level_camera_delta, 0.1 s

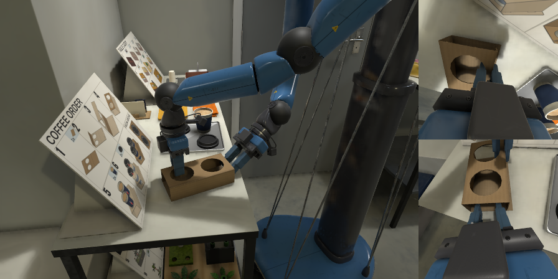R 45 498 677, -70 57 -42, -51 0 86, 33. L -104 484 650, 0 100 1, -40 -1 92, 14. Base. Camera 1381, -1 51 86, 100 3 0

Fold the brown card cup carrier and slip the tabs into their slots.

R515492510502490498500 L500500500500500500512 B500500500
